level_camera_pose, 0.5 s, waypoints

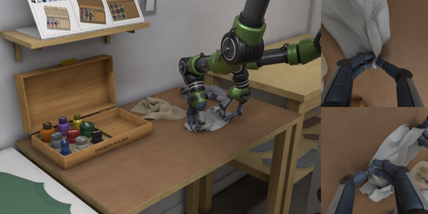R 276 694 1537, -40 91 -8, -90 -41 -16, 0, tips 0 -3 141, 12 4 143, -12 6 144. L 146 691 1445, -1 100 1, 38 1 -93, 3, tips 0 9 142, 12 -11 144, -12 -11 144. Base. Camera 1527, 0 39 92, 100 -1 0
R569673634460591492410459484000t500500500i500500500m500500500 L537673611499600501538501407003t500500500i500500500m500500500 B500500500

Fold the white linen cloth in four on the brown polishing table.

R569674634460591492410459484000t500518488i500486493m500483491 L537673611499600501538501407000t500479489i500518492m500518491
